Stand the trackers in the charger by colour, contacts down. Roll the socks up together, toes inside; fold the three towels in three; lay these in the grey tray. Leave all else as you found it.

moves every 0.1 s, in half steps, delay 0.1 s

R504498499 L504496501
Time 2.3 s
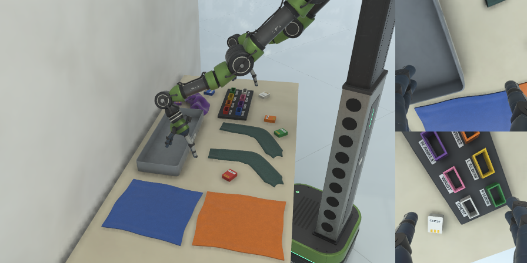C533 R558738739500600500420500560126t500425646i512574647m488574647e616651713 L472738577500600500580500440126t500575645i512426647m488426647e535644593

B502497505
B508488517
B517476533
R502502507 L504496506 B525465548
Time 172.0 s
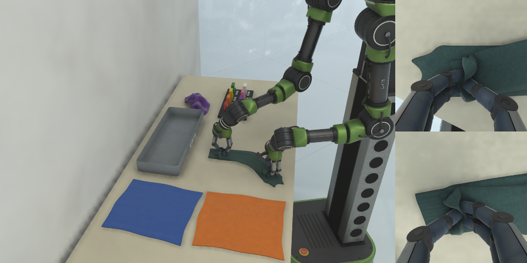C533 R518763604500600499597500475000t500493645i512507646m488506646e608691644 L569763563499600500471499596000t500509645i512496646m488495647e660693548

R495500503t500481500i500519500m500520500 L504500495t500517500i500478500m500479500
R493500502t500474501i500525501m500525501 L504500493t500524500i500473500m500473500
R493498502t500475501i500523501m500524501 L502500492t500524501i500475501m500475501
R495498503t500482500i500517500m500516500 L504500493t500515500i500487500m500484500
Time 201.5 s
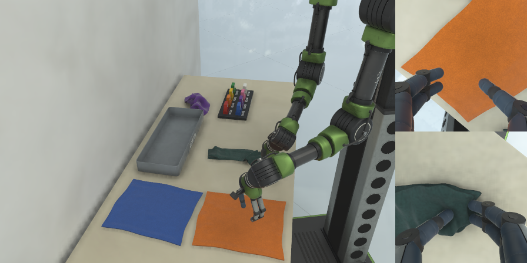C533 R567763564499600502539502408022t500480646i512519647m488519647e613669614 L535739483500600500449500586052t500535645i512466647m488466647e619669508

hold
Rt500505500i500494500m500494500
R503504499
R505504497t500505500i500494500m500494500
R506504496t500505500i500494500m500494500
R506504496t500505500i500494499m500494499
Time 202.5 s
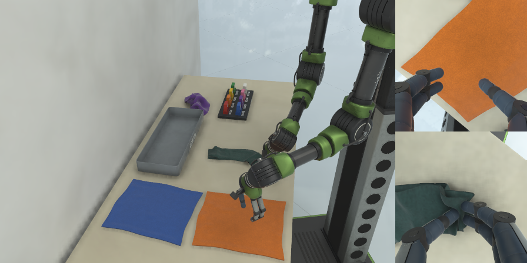C533 R567763563499600502539502408003t500489645i512508647m488508647e612669613 L535739483500600500449500586052t500535645i512466647m488466647e619669508

R506506496i500494499m500493499
R505504497t500502499i500498499m500497499
Rt500508497i500496497m500495497
Rt500514495i500493496m500492496
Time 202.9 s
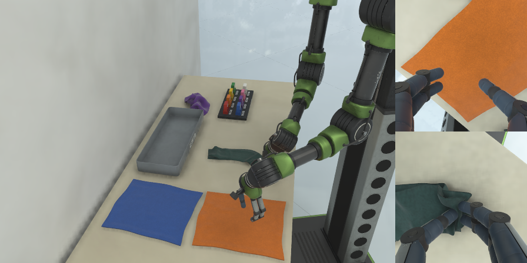C533 R568763562499600502539502408001t500486646i512504647m488505647e612669612 L535739483500600500449500586052t500535645i512466647m488466647e619669508

R502504501t500515494i500490495m500490495
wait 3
R502500501
R502494501499500497500
R502486501497502497500
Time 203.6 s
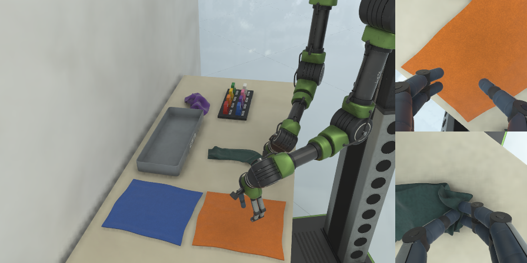C533 R568763561499600502539502408000t500490645i512504646m488505647e612668612 L535739483500600500449500586052t500535645i512466647m488466647e619669508

R501478503495502496500
R503472505489502494500
R499468508483500493500
R498468512478500491500
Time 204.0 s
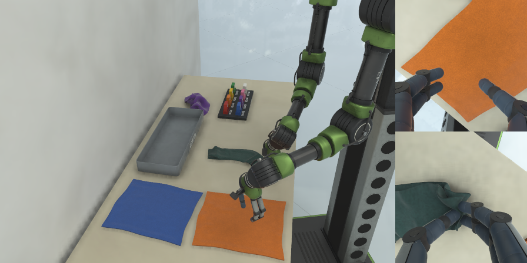C533 R568760561502600498538497408000t500490645i512505646m488504647e613669614 L535739483500600500449500586052t500535645i512466647m488466647e619669508

R494470517474500490500
R494476519474500490500
R492482518476500490500
R495488515481500494500
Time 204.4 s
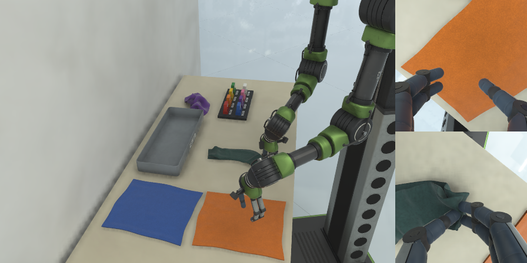C533 R567755564508598484538482409000t500490645i512505646m488505647e617669622 L535739483500600500449500586052t500535645i512466647m488466647e619669508

R496492511487500496500
R500494506492500498500
R499496502
hold
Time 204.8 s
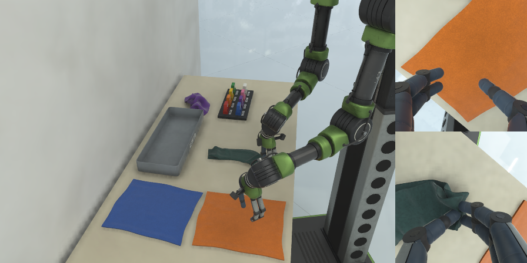C533 R566754565510597477537474411000t500490645i512505646m488505647e620669625 L535739483500600500449500586052t500535645i512466647m488466647e619669508

R501500503
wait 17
R501500503496500499500
R500500506492500498500
R498500512485500495500
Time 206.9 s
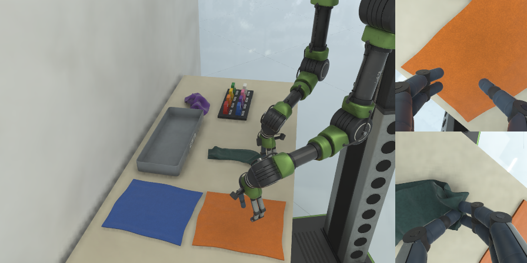C533 R566754565511597476537474411000t500490645i512505646m488505647e620669626 L535739483500600500449500586052t500535645i512466647m488466647e619669508

R495500515479500493500
R494500519473500491500
R493502521470500488500
R492504525468500488500
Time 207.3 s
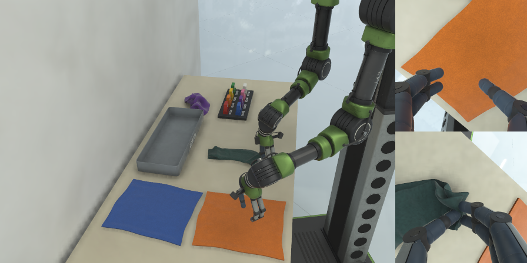C533 R565754567514593466536463414000t500490645i512505646m488505647e623669628 L535739483500600500449500586052t500535645i512466647m488466647e619669508

R490504524468500488500
R490506526468500488500
R491508527468500488500
R491514529468500488500
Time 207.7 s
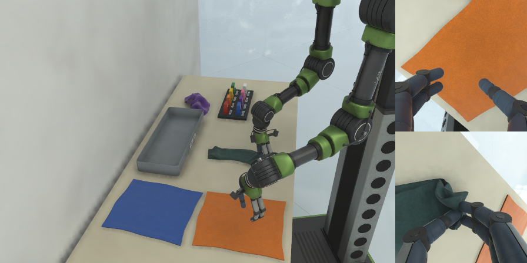C533 R564755570521584450533446422000t500491645i512505647m488505647e626669629 L535739483500600500449500586052t500535645i512466647m488466647e619669508

R491518529470502488500
R490520526474502490500
R493520523479500493500
R495514515485500495500
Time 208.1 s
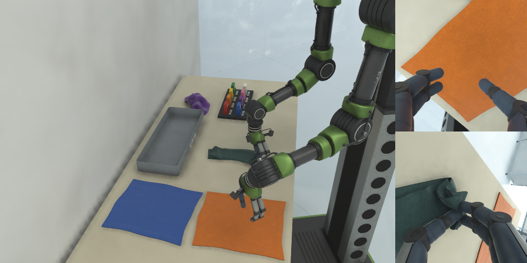C533 R562757574527573436528431433000t500491645i512505647m488505647e626669627 L535739483500600500449500586052t500535645i512466647m488466647e619669508

R497510510490500497500
hold
R501502503498500499500
hold
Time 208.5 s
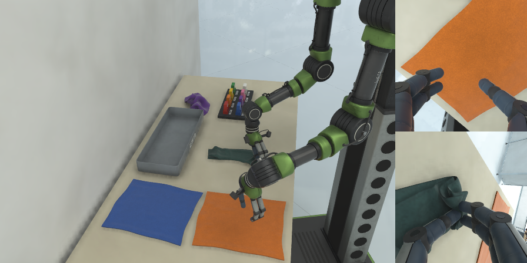C533 R561759576528567431526426438000t500491645i512505647m488505647e624669626 L535739483500600500449500586052t500535645i512466647m488466647e619669508

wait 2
Rt500510496i500492496m500493496
R501498503502500501500t500502498i500500498m500501498
Rt500493501i500509500m500510500
R502498501504500501500t500490501i500512500m500512500
R502498501506500502500t500489502i500512501m500512501
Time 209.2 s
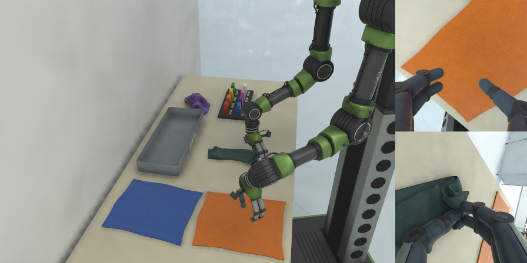C533 R562759576528567432526426438001t500490644i512508646m488508646e624669626 L535739483500600500449500586052t500535645i512466647m488466647e619669508

R502496501508500502500t500494500i500507500m500507500
R501496503508500502500t500498500m500502500
R501496503505500504500
R501496503505500504500
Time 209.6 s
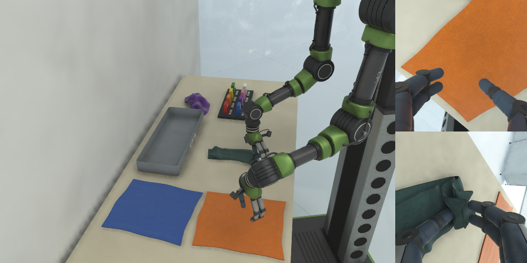C533 R562759576528570434527429435021t500480645i512518646m488518646e625669626 L535739483500600500449500586052t500535645i512466647m488466647e619669508

R502496501505500504500
R500496500506500502500i500499500
R500496500506500502500
R500496500506500502500
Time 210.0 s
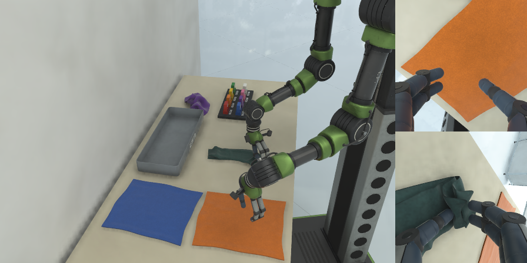C533 R562758577527573437528431433021t500480645i512519646m488518646e625669626 L535739483500600500449500586052t500535645i512466647m488466647e619669508

hold
hold
hold
hold
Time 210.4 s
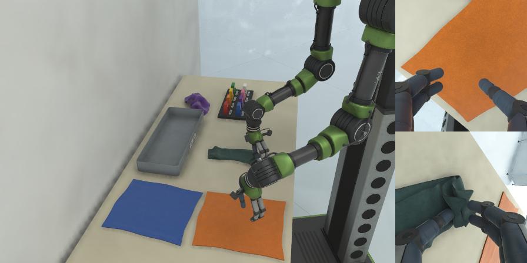C533 R561758576526574438528433431021t500480645i512518646m488518646e626669627 L535739483500600500449500586052t500535645i512466647m488466647e619669508

hold
R501498503502500501500
R501498504505500504500
R500498506513500506500
R499498508518500508500
R499496510524500510500
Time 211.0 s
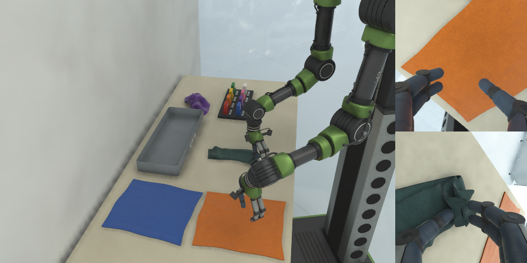C533 R561758577525576441529436429021t500480645i512518646m488518646e626669627 L535739483500600500449500586052t500535645i512466647m488466647e619669508

R499496510526498510500
R496496511527498513500
R496496511527500513500
R496498513529500514500
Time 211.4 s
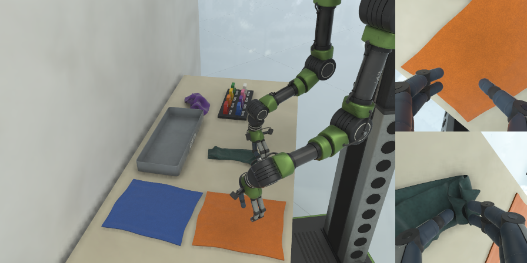C533 R561758579520585452533448421020t500480645i512518646m488518646e627669628 L535739483500600500449500586052t500535645i512466647m488466647e619669508

R496498513530500512500
R496500513530500512500
R496500513528500511500
R496502513525500512500
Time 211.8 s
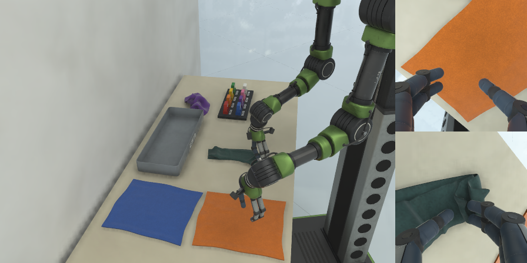C533 R559758581514593467536464414020t500480645i512518646m488518646e626669629 L535739483500600500449500586052t500535645i512466647m488466647e619669508

R496502513524500512500
R496502511520500509500
R499502508515500507500
R500500506
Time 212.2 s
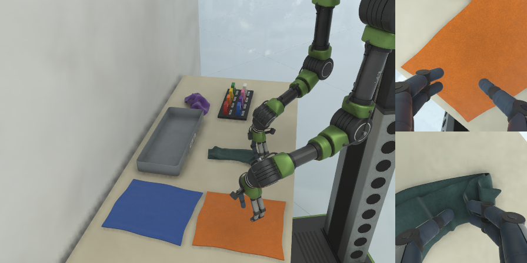C533 R558758584508598480538479410020t500480645i512518646m488518646e624669628 L535739483500600500449500586052t500535645i512466647m488466647e619669508

hold
hold
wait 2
R502496501502500501500t500497500i500504500m500504500
R501490498
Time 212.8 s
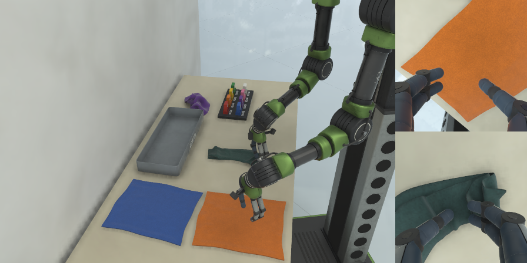C533 R558759584507599484538483409021t500480645i512518646m488518646e624669628 L535739483500600500449500586052t500535645i512466647m488466647e619669508

R502480494506500502500t500497500
R505470491510500503500
R510466482515500505500
R513466473517500507500
